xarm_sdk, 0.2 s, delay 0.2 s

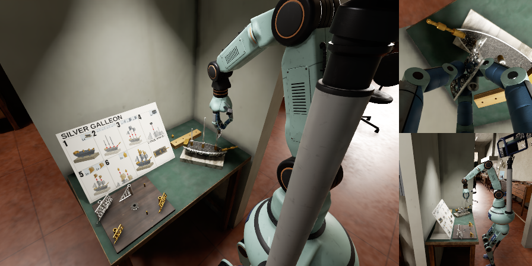R 376 -103 215, -12 -6 -99, 82 56 -13, 5, tips 0 -9 146, 9 4 145, -10 5 145. Base. Camera -75 465 705, 58 -56 -60, -67 -74 5
arm.set_servo_cartesian([375.7, -103.0, 215.5, -172.4, -1.1, 124.4])
arm.set_gripper_position(27)
arm.move_thumb(0.0, -9.3, 146.1)
arm.move_index(9.2, 4.4, 145.4)
arm.move_middle(-10.1, 5.0, 145.3)
base.move(0.0, 0.0, 0.0)

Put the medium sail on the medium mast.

arm.set_servo_cartesian([375.8, -103.0, 155.7, -172.6, -1.0, 124.4])
arm.set_gripper_position(0)
arm.move_thumb(0.0, -1.4, 142.0)
arm.move_index(3.1, -1.4, 141.4)
arm.move_middle(-3.0, -0.5, 141.3)
